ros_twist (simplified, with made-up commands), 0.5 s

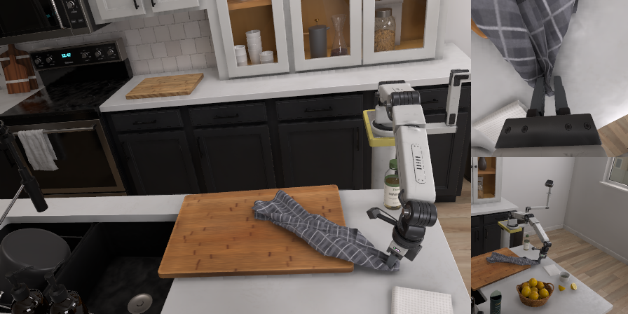R 701 -81 27, -18 -25 -95, -82 57 0, 13. Camera 1486 -233 819, -84 -23 -49, -17 97 -16

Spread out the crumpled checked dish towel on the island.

twist: {linear: {x: 0.032, y: 0.044, z: 0.096}, angular: {x: 0.18, y: -0.12, z: 0.00}}
gripper: {position: 0.013}
